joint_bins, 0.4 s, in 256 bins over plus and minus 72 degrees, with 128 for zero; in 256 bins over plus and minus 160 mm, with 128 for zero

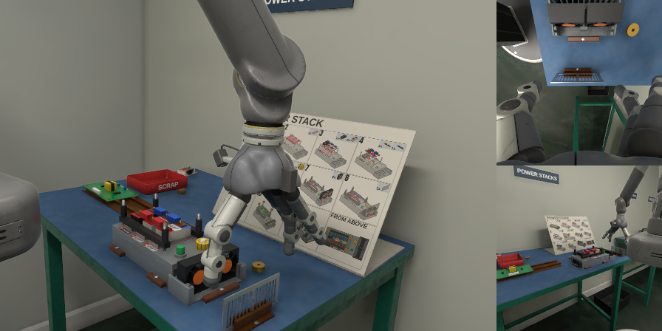R joints 67 21 26 126 -26 42 -24, 364 -294 112, 0 0 -100, 95 -30 0, 136, tips 0 -81 176, 30 124 158, 0 78 178, -30 123 159. Torso joints 749. Base. Camera -133 -564 391, 84 49 -24, 52 -85 6

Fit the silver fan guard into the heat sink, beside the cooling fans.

128 131 127 129 126 124 124 229 128 128 128 128 128 128 128 128 128 128 128 128 128 128 128 128
